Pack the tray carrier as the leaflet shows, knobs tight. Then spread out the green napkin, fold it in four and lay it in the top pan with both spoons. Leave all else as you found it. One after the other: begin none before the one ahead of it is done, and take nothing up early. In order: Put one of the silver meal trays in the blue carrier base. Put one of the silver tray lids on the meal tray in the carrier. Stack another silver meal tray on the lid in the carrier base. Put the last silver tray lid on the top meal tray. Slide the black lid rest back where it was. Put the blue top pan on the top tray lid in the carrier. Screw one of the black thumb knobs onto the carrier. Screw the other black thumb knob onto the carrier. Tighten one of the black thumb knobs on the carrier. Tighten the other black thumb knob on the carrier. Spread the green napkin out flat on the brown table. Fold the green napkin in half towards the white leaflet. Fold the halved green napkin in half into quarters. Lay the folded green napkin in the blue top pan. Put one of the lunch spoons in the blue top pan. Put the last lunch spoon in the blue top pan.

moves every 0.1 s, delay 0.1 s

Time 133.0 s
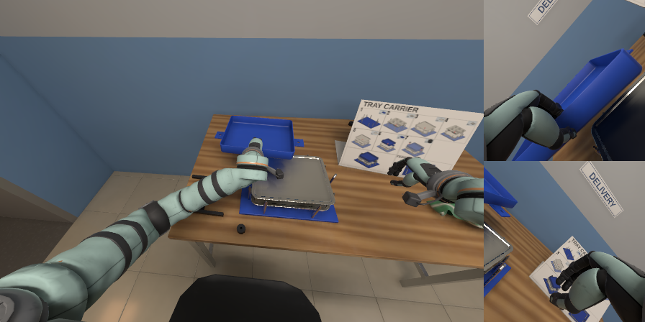C548 R607591318508594533523466591013t513526604i518552606m503552605e635575220 L517604352503589545493546411000t512468603i518458604m504457605e449604291 E505542

L526499468502499500500i498517490m500515490e528508487
L526499468e528507485
L526499468e527505486
L525499469502499499500e524500491
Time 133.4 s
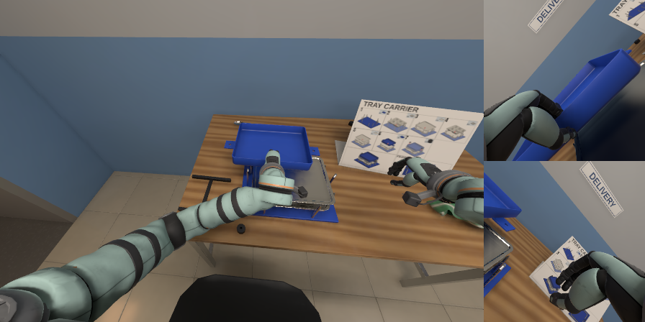C548 R607591319508594533523466591013t513526604i518552606m503552605e635575220 L529605338503588547494547412000t512468603i517457604m504457605e461608284 E505542

L525498469e523495496
L525498469502499500500e523492498
L524500470e522492498
L518504477e515493499
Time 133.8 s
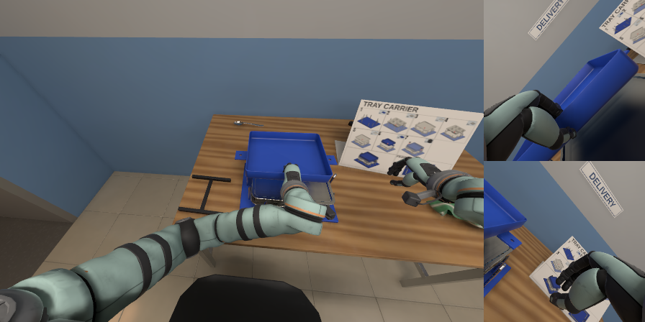C548 R607591319508594533523466591013t513526604i518552606m503552605e635575221 L541606325502588548496548412000t512468603i517457604m504457605e470605283 E505542

L510508486e508495502
L504510493e501496504
L500509498501500499500e499497505
L498504499e498498503
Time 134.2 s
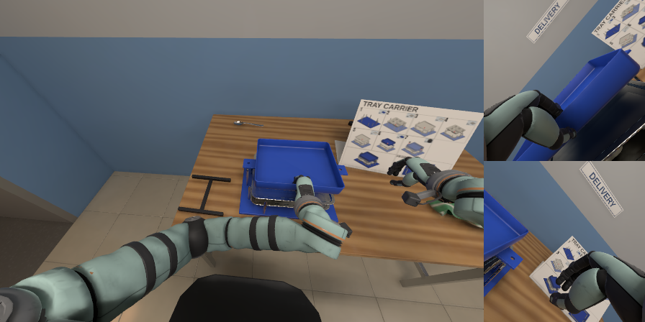C548 R606591319508594533523466591013t513526604i518552606m503552605e634575221 L546610320502588548496548413000t512468603i517457604m504457605e472604284 E505542

L498500499e500499501
Le501499501
hold
L499498499501500500500
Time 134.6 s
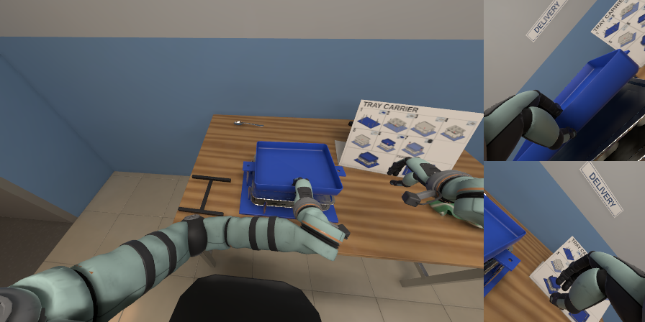C548 R607591319508594533523466591013t513526604i518552606m503552605e635575221 L545611320502588548497548412000t512468603i517457604m504457605e471604284 E505542

L499500499501500501500
L498502498501500502500e501496504
L498503498e500495506
L498503499e499495506
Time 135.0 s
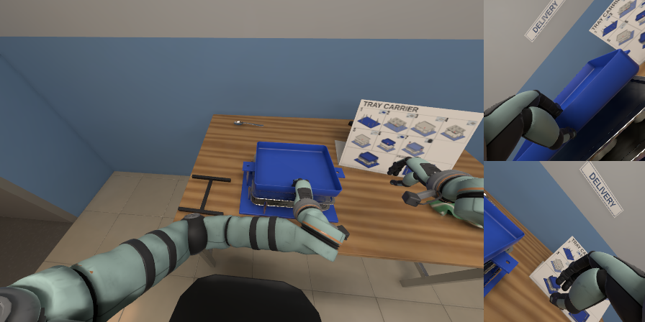C548 R607591319508594533523466591013t513526604i518552606m503552605e635575221 L545613320500588548496548412000t512468603i517457604m504457605e471603285 E505542

L498504499t504472485i499517491m501516489e499496505
L499503499e500496505
L499501499501500500500e501496505
L499500499e501496504
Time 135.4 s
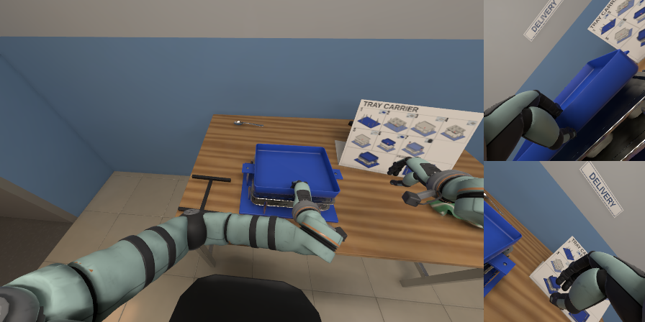C548 R607591319508594533523466591013t513526604i518552606m503552605e635575221 L545615320500588548496548412000t512468603i517457604m503457605e471602287 E505542

Le501497502
hold
hold
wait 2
L499501499
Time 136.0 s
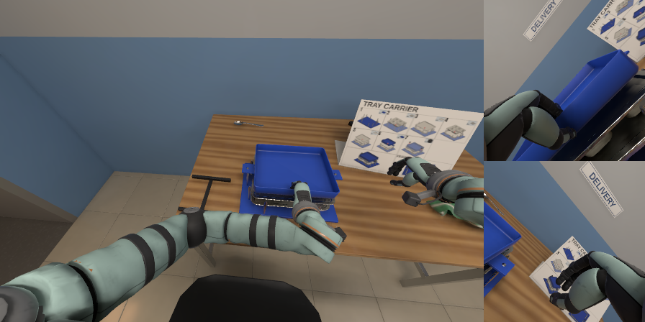C548 R607591319508594533523466591013t513526604i518552606m503552605e635575221 L545616320500588548496548412000t512468603i517457604m503457605e470601288 E505542

L499505499e500496504
L499505498e500494506
L498504499e500494505
L498503499e500495505
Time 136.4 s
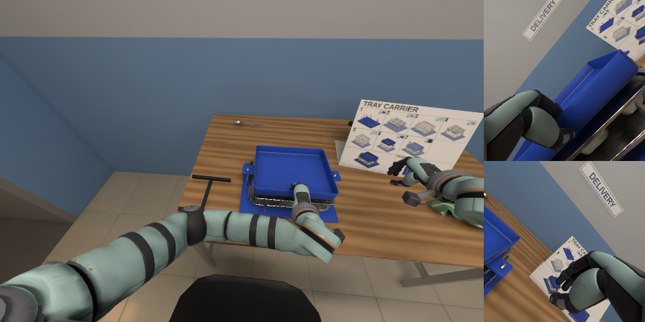C548 R607591319508594533523466591013t513526604i518552606m503552605e635575221 L545618320500588548496548412000t512468603i517457604m503457605e470600289 E505542

L499501499e501495504
L499499499e501497502
Le501499501
hold
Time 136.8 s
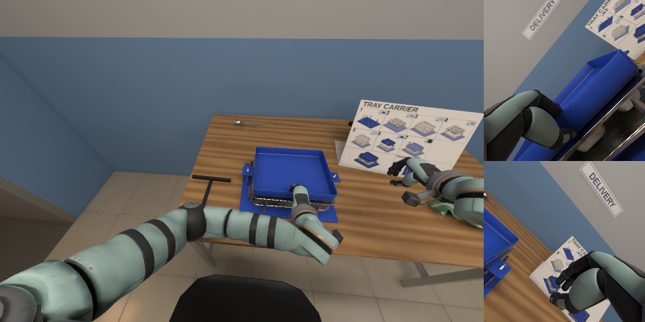C548 R607591319508594533523466591013t513526604i518552606m503552605e635575221 L545620320500588548496548412000t512468603i517457604m503457605e470599290 E505542

hold
L499498499500500500500t502479490i499513494m501513492
Lt501492497i500504498m500505497
Lt500501500i499500500m500499500
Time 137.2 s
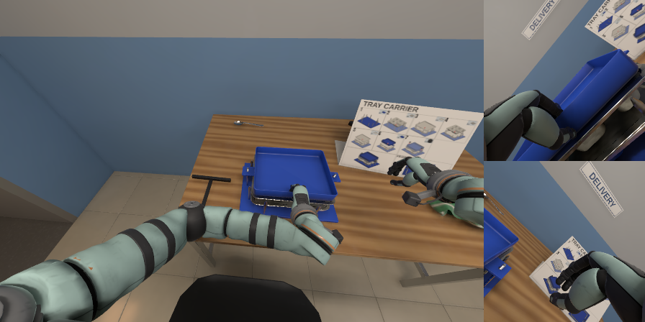C548 R607591319508594533523466591013t513526604i518552606m503552605e635575221 L545620320500588547495547412000t512468603i519457604m504457605e470599290 E505542

Li498498500
Lt500501500i500498500m500498500
Lt500501500i500498500m500498500
Lt500505500i500494500m500493500
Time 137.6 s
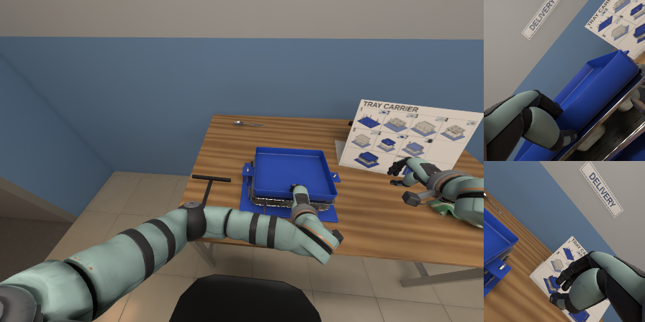C548 R607591319508594533523466591013t513526604i518552606m503552605e635575221 L545620320500588548496548412004t512471604i517455604m503455606e470599290 E505542

Lt500512500i500488500m500487499
Lt501510501i500489501
Lt501505501
Lt501504501
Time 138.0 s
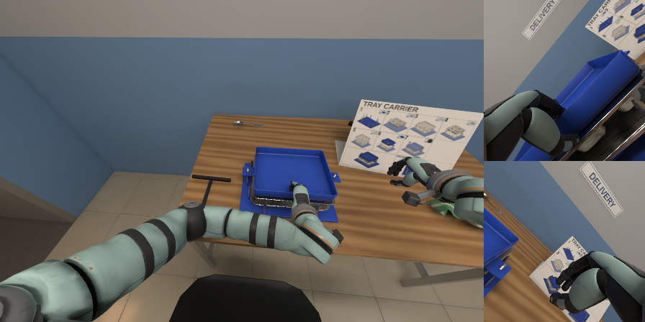C548 R607591319508594533523466591013t513526604i518552606m503552605e635575221 L545619320500588548496548412024t513479604i517443605m503442605e470599290 E505542

Lt500501500i500499500
L499498499
L499494499
L499488499t500503500i500497500m500497500e502494505
L499480499t500508500i500491500m500491500e503489508
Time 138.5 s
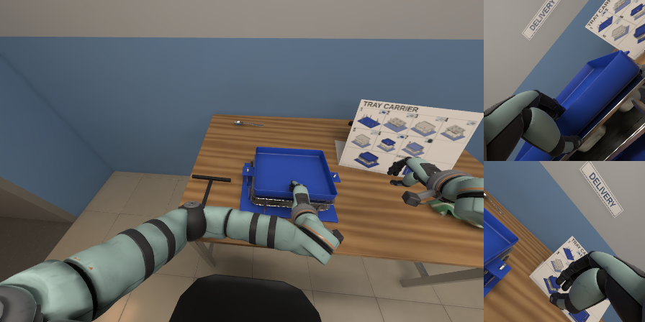C548 R607591319508594533523466591013t513526604i518552606m503552605e635575221 L545618320500588548495548412026t513480604i517442605m503442605e470598291 E505542

L499474500t500511500i500489500m500489500e504487508
L499469499e505485509
L499467499e506484510
L499474499e506487507
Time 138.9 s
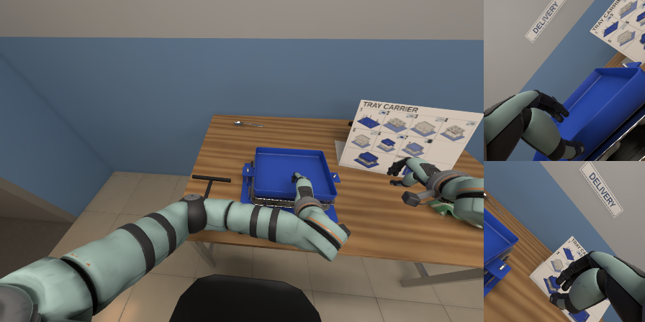C548 R607591319508594533523466591013t513526604i518552606m503552605e635575221 L545607320500588548495548412046t513490604i517431605m503431605e472592295 E505542

L499483499e504492504
L499491499e502496502
hold
hold
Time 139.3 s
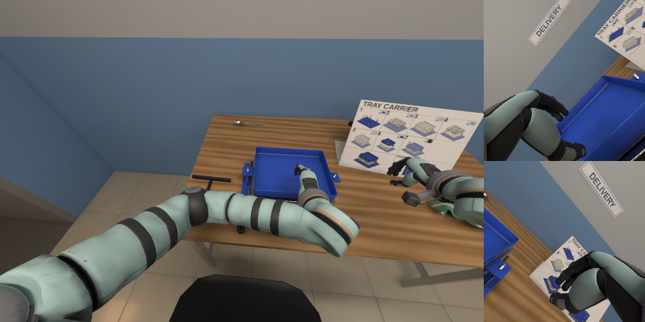C548 R607591319508594533523466591013t513526604i518552606m503552605e635575221 L545601320500588548495548412048t513491604i517431605m503430605e473590296 E505542

hold
R498497500t500494500i500506500m500506500 L493498501e495497505
R498496501501500500500t500489500i500512500m500511500 L485497503499500500500e488498507
R497494503502500499500t500484500i500516500m500515500 L473496507e478503507
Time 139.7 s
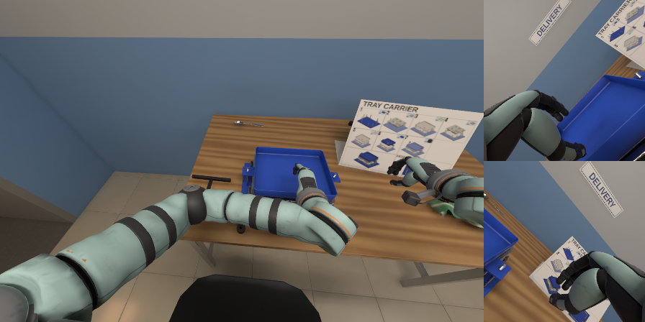C548 R606590319508594533523466591023t512521604i518557606m503557605e634575221 L542601321500588548495547412048t513491604i517431605m503430605e470590298 E505542

R495492504503499499500m500512500 L462496511498499500500e468506508
R493490506504499499500 L455495514498499500500e460505509
R493488508505499499500 L452494515498499500500e456501509
R493486510507498499500 L450495515498499500500e453497508
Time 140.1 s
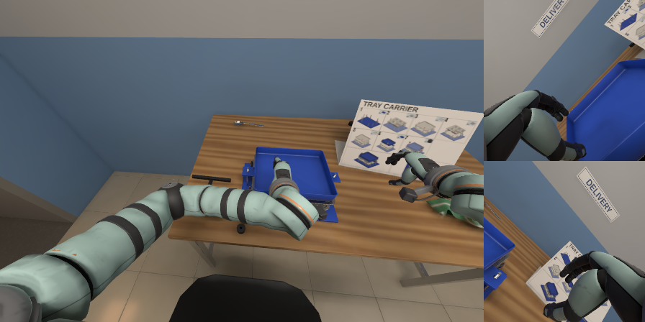C548 R605587322509592539522460589047t512510604i518569606m503569605e635576224 L524599327500589545496545411048t513491604i517431605m503430605e453591301 E505542

R492485511507498498500i500501500 L449494515498498500500e451493507
R491483512508499498500 L450494515497498500500e449488506
R490482513508499498500 L450494515e448482504
R490483513508498498500 L450494515498499500500e446479500
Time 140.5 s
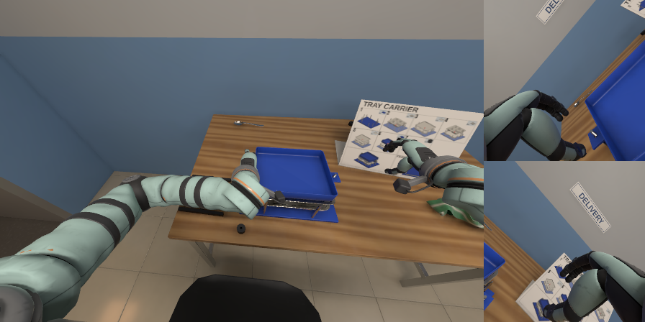C548 R601580328511586549518450584048t512509604i518570606m503569605e634578230 L502597333500591542498542409048t513491604i517431605m503430605e430586304 E505542

R491482513508498498500 L450494515497499500500e446476495
R491483512508498499500 L450494515497499500500e447474490
R491484511508498499500 L450494515498499500500e449474484
R493486510507499498500 L450494515498499500500e451474479
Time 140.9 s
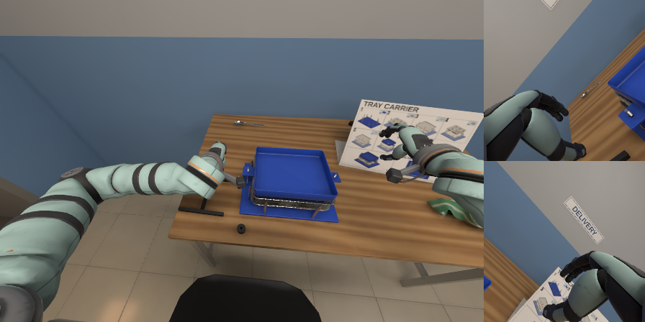C548 R598573334511580559515440578048t512509604i518570606m503569605e633580236 L481595340500592538499538408048t513491604i517431605m503430605e406575299 E505542

R494487508506499498500 L451494515498499500500e455473476
R494490506505499499500 L454494514498499500500
R496491505504499500500 L459495512498499500500
R498494503 L471496509
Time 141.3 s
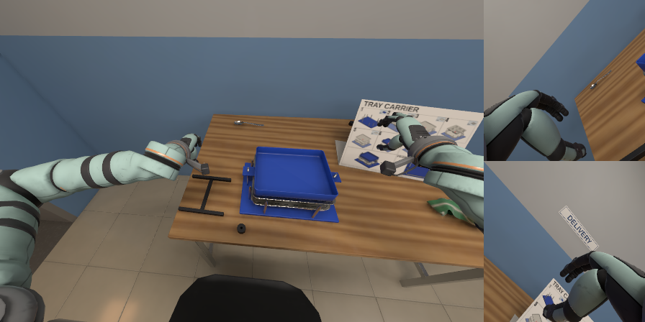C548 R596569338511575565513434574048t512509604i518570606m503569605e632581239 L463593345500593536500536407048t513491604i517431605m503430605e392566290 E505542

R498496501501500499500 L483497505499499500500
R499498500 L492498501
hold
hold
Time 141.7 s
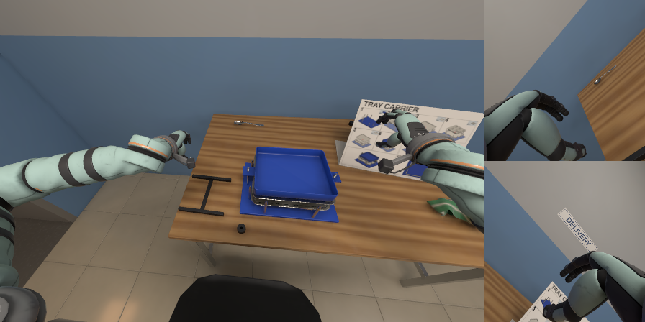C548 R595568339512574566512433573048t512509604i518570606m503569605e631581241 L456593347499594534501534406048t513491604i517431605m503430605e386561284 E505542

hold
R500498499
hold
B500498500
B500494500
B500489500
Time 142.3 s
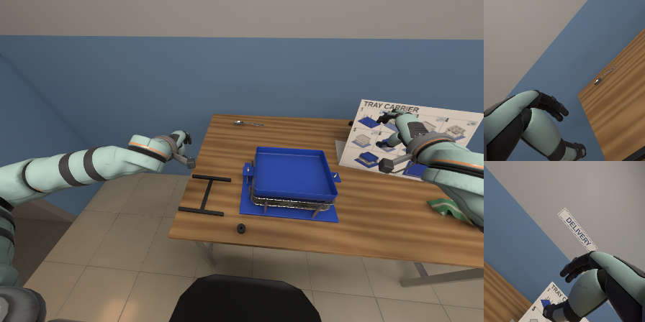C548 R595568339512574566512433573048t512509604i518570606m503569605e632581241 L456593347500594534501534406048t513491604i517431605m503430605e387561284 E505542

L502498499 B499484500
B499480500
B499475500
B499471501
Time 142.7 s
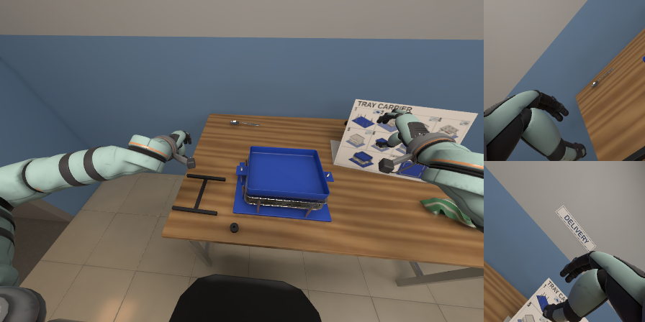C548 R595568339512574566512433573048t512509604i518570606m503569605e632581241 L456593347500594534501534406048t513491604i517431605m503430605e386561284 E505542

B499467501
B499463500
B499459500
B499456501
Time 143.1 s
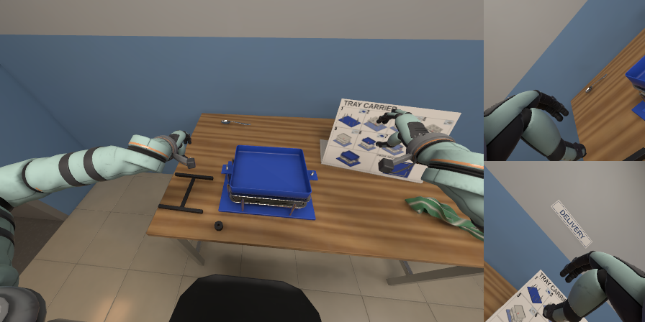C548 R595568339512574566512433573048t512509604i518570606m503569605e632581241 L456593347500594534501534406048t513491604i517431605m503430605e386561284 E505542

B498452501
B498448500
B498445500
B498443501
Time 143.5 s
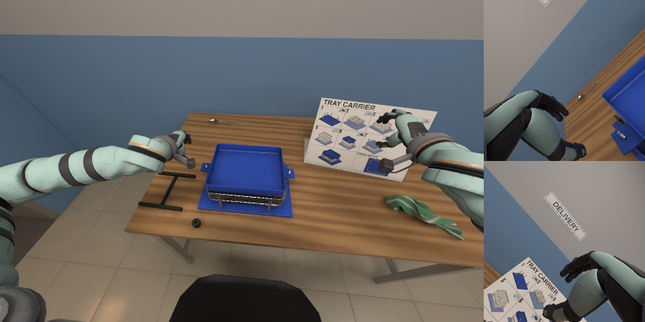C548 R595568339512574566512433573048t512509604i518570606m503569605e632581241 L456593347500594534501534406048t513491604i517431605m503430605e386561284 E505542

B498439501
B498437501
B498435501
B498433501
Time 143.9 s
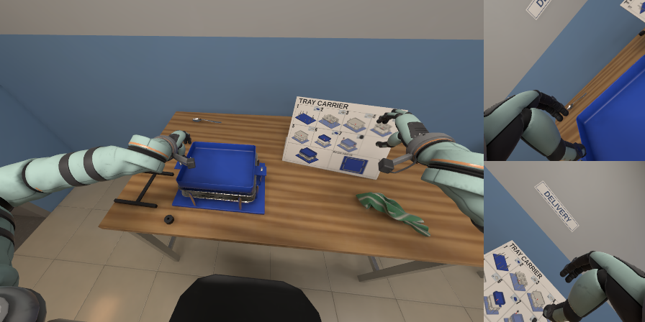C548 R595568339512574566512433573048t512509604i518570606m503569605e632581241 L456593347500594534501534406048t513491604i517431605m503430605e386561284 E505542

B498431500
B498429500
B498428501
B498427501
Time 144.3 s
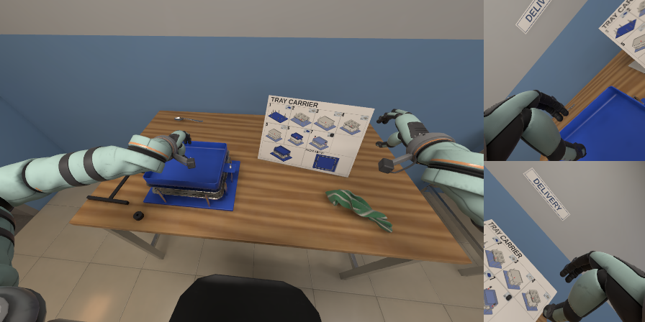C548 R595568339512574566512433573048t512509604i518570606m503569605e632581241 L456593347500594534501534406048t513491604i517431605m503430605e386561284 E505542

B497427501
B497427501
B498426501
B498426501
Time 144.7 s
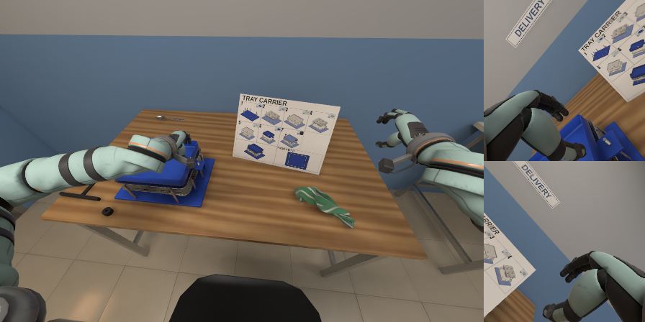C548 R595568339512574566512433573048t512509604i518570606m503569605e632581241 L456593348500594534501534406048t513491604i517431605m503430605e386561285 E505542

B497427501
B497428501
B498429501
B498430500
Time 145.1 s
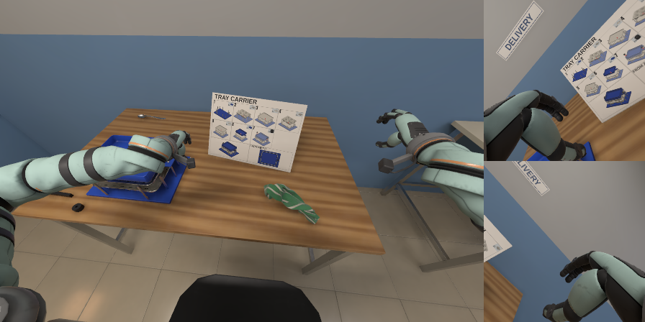C548 R595568339511574566512433573048t512509604i518570606m503569605e631581241 L456593347499594534501534406048t513491604i517431605m503430605e385561285 E505542

B498431500
B498433501
B498436501
B498438501
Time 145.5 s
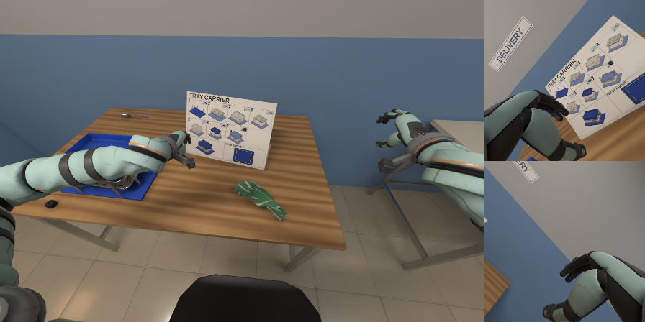C548 R595568339511574566512433573048t512509604i518570606m503569605e631581241 L456593347499594534501534406048t513491604i517431605m503430605e385561284 E505542

B498440501
B498443501
B498447500
B498450500
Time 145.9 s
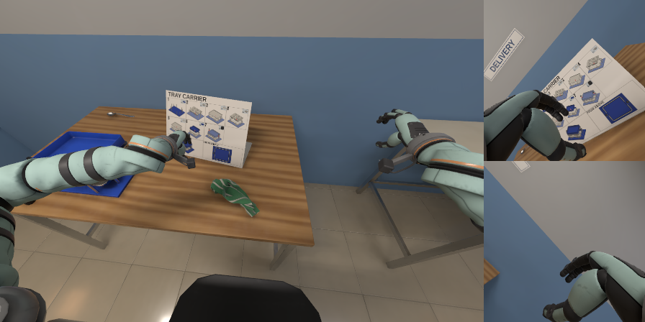C548 R595568339511574566512433573048t512509604i518570606m503569605e631581241 L456593347499594534501534406048t513491604i517431605m503430605e385561284 E505542

B499453501
B499457501
B499461500
B499464500
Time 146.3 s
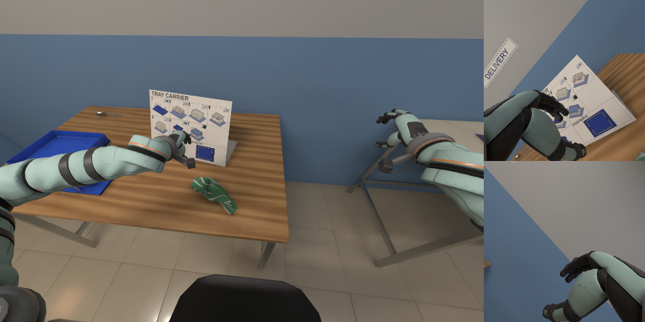C548 R595568339511574566512433573048t512509604i518570606m503569605e631581241 L456593348499594534501534406048t513491604i517431605m503430605e385561284 E505542

B499468500
B499473501
B499477501
B499481500
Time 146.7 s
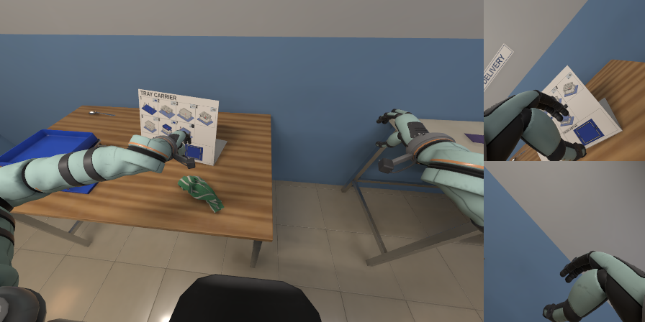C548 R595568339511574566512433573048t512509604i518570606m503569605e631581241 L456593347499594534501534406048t513491604i517431605m503430605e385561284 E505542

B499486500
B500491500
B500495500
B500498501
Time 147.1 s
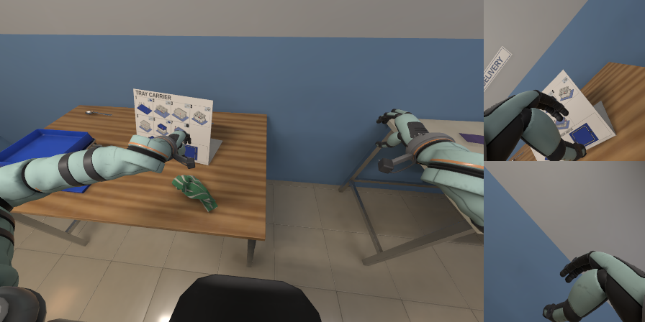C548 R595568339511574566512433573048t512509604i518570606m503569605e631581241 L456593348499594534501534406048t513491604i517431605m503430605e385561284 E505542

B500496506
B500492513
B500487520
B500483526
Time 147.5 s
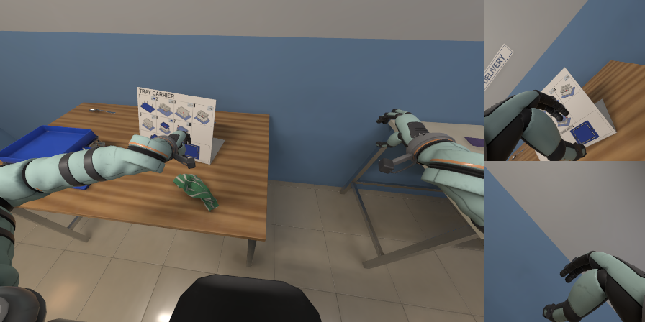C548 R596568339512574566512433573048t512509604i518570606m503569605e633581241 L456593347500594534501534406048t513491604i517431605m503430605e387561284 E505542

B501478533
B501474539
B501471545
B502468551
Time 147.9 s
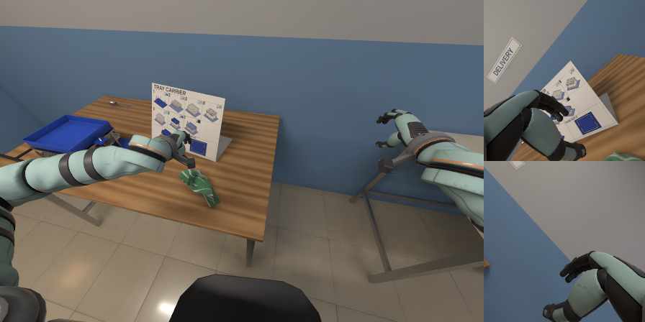C548 R595568339512574566512433573048t512509604i518570606m503569605e632581241 L456593348500594534501534406048t513491604i517431605m503430605e386561284 E505542

B502464556
B502460561
B502457565
B503455569
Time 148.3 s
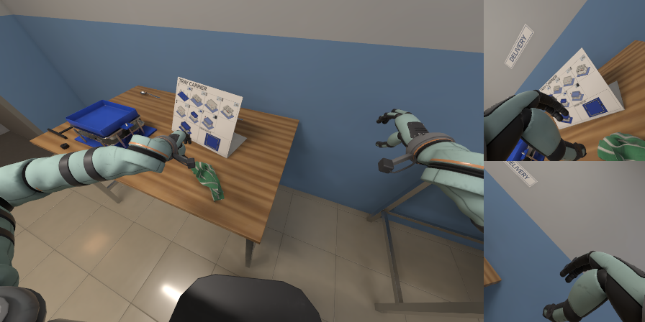C548 R595568339512574566512433573048t512509604i518570606m503569605e632581241 L456593348500594534501534406048t513491604i517431605m503430605e386561285 E505542

B503453573
B503451576
B504449578
B504448579
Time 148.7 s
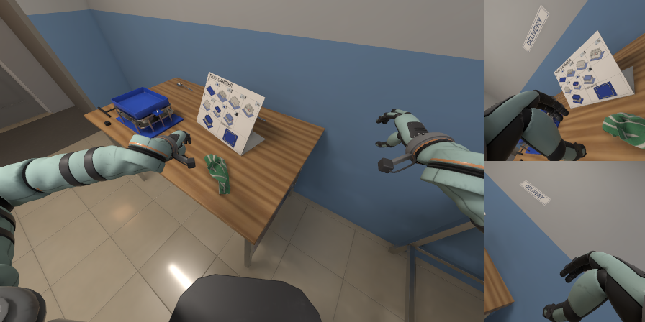C548 R595568339512574566512433573048t512509604i518570606m503569605e632581241 L456593348500594534501534406048t513491604i517431605m503430605e386561285 E505542

B504447581
B504446583
B504446583
B504446583
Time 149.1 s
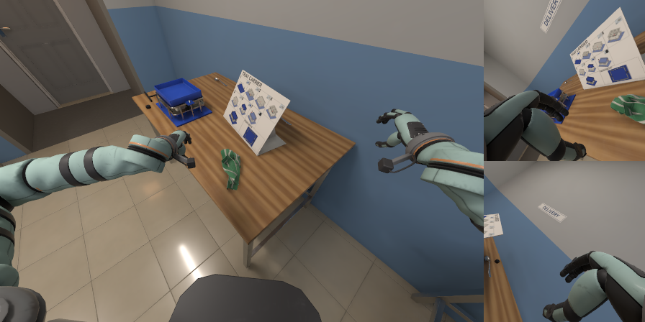C548 R595568339512574566512433573048t512509604i518570606m503569605e631581241 L456593348500594534501534406048t513491604i517431605m503430605e386561285 E505542

B504447582
B504448580
B504449578
B504451576
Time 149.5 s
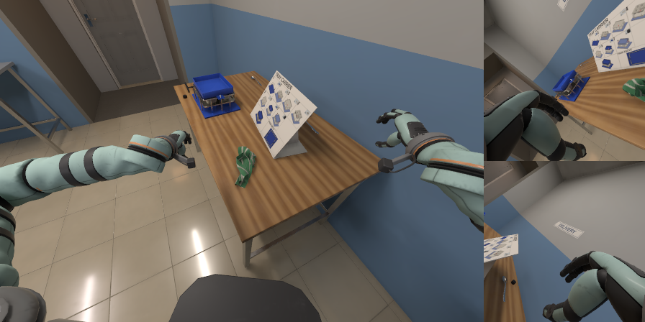C548 R595568339512574566512433573048t512509604i518570606m503569605e631581241 L456593348500594534501534406048t513491604i517431605m503430605e386561285 E505542

B503453573
B503455569
B502457565
B502460561
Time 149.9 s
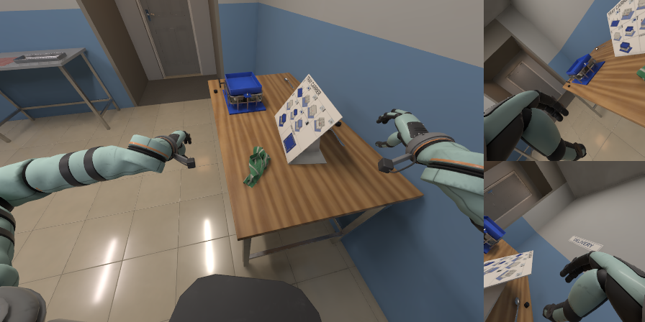C548 R595568339512574566512433573048t512509604i518570606m503569605e631581241 L456593348499594534501534406048t513491604i517431605m503430605e385561285 E505542

B502464556
B502467551
B501471545
B501474539
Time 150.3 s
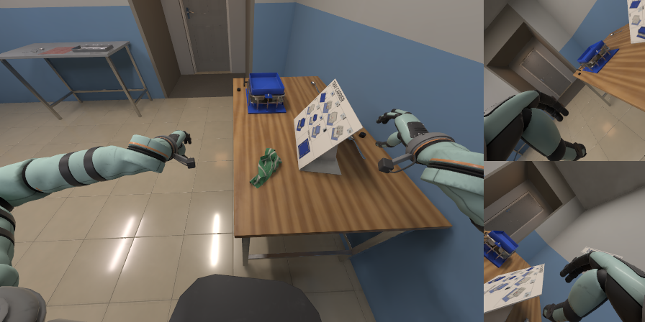C548 R595568339511574566512433573048t512509604i518570606m503569605e631581241 L456593348499594534501534406048t513491604i517431605m503430605e385561284 E505542

B501478533
B501483527
B500487520
B500491513
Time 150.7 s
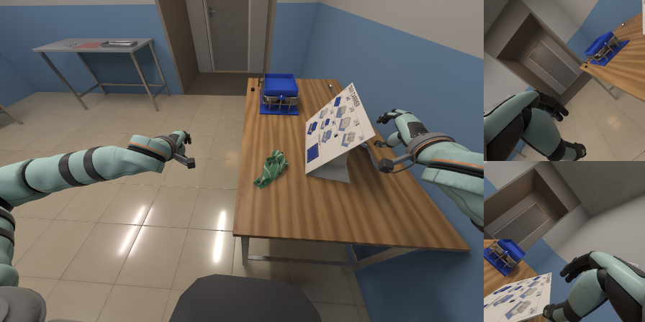C548 R595568339511574566512433573048t512509604i518570606m503569605e631581241 L456593347499594534501534406048t513491604i517431605m503430605e385561284 E505542

B500496507
B500496507
B500487516
B500475531
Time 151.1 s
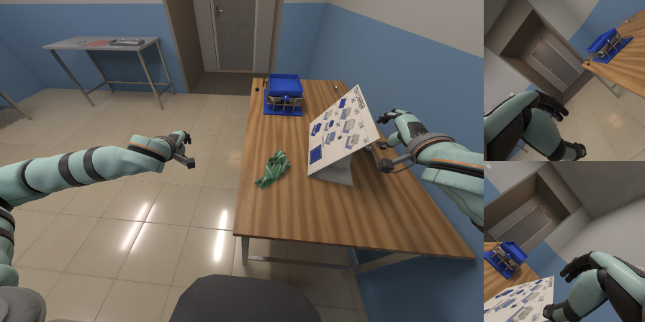C548 R595568339512574566512433573048t512509604i518570606m503569605e632581240 L456593347500594534501534406048t513491604i517431605m503430605e386561285 E505542

B501464545
B502456556
B502450564
B502446568
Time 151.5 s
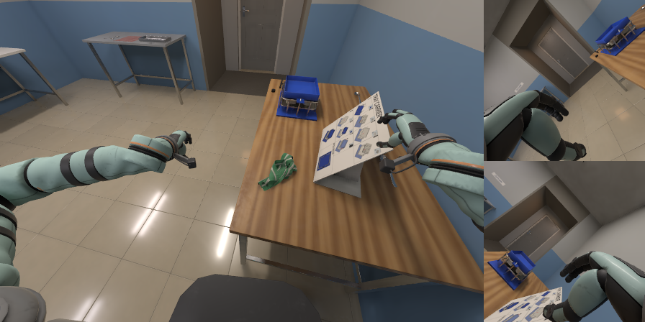C548 R596568339512574566512433573048t512509604i518570606m503569605e631581241 L456592348499594534501534406048t513491604i517431605m503430605e386562285 E505542

B502446569
B502449565
B502455558
B502464547
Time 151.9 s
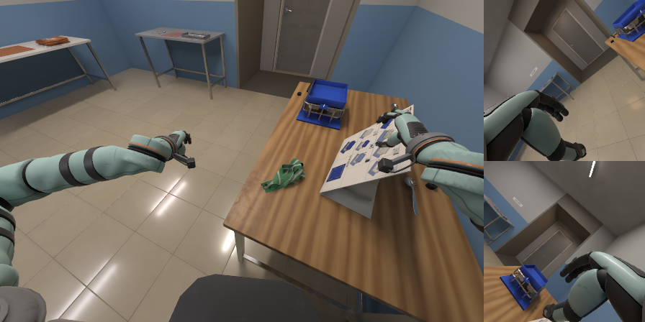C548 R595568339511574566512433573048t512509604i518570606m503569605e630581241 L456592348499594534501534406048t513491604i517431605m503430605e385561285 E505542

B501474533
B500486518
hold
hold
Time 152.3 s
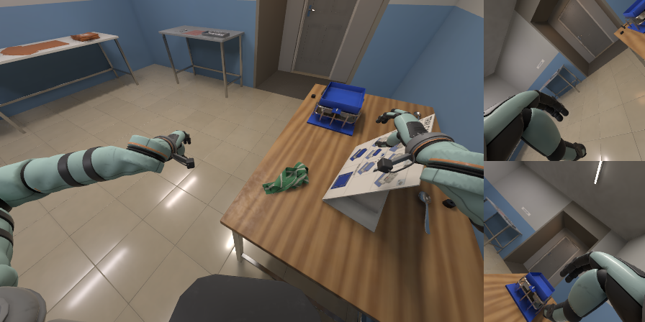C548 R594568339511574566512433573048t512509604i518570606m503569605e629581241 L455593347499594534501534406048t513491604i517431605m503430605e383561284 E505542

hold
hold
hold
hold
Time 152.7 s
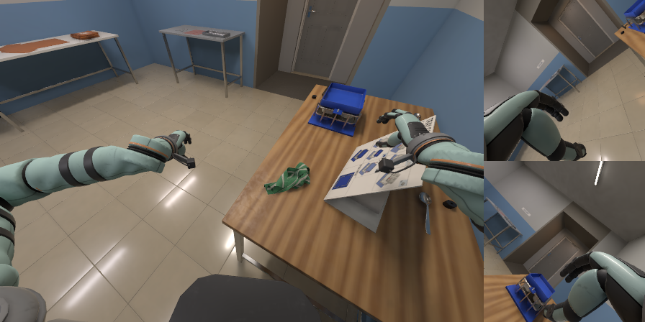C548 R595568339512574566512433573048t512509604i518570606m503569605e632581241 L456593347500594534501534406048t513491604i517431605m503430605e386561284 E505542

hold
hold
hold
E491500
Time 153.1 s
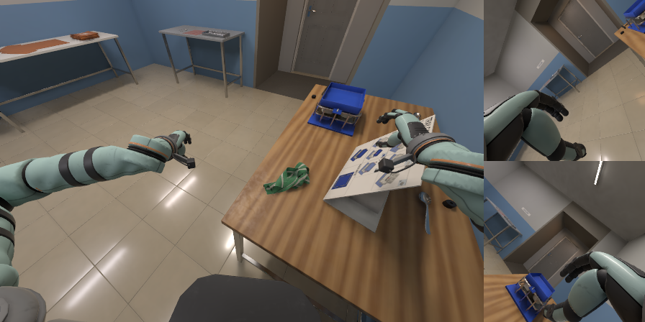C548 R595568339512574566512433573048t512509604i518570606m503569605e632581241 L456593347500594534501534406048t513491604i517431605m503430605e386561284 E505542

E468499
E436497
E404495
E384494
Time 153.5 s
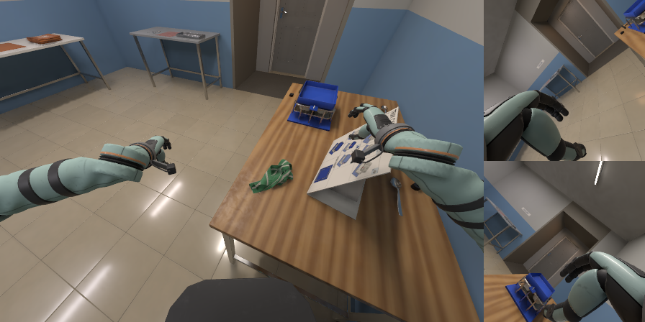C548 R576568352500574567500433574048t512509604i518570606m503569605e628581262 L437593338494594534516534407048t513491604i517431605m503430605e378561264 E496542

E381494
E396495
E426497
hold
